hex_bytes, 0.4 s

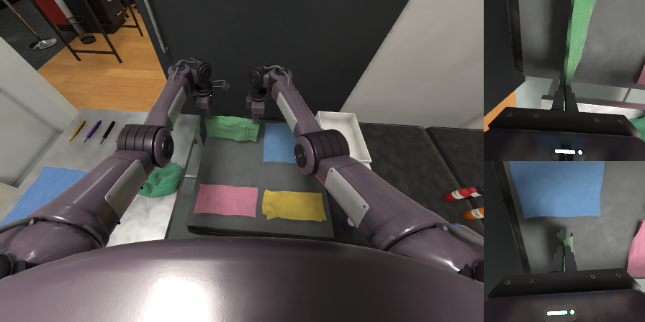R 61 552 545, 0 100 0, -4 0 -100, 2. L -146 551 571, 0 100 0, -4 0 -100, 2. Base. Camera 707, 0 85 52, 100 0 0

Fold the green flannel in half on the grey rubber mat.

7FD8007FF800800800FFF8058007FE800800800FFF800800800
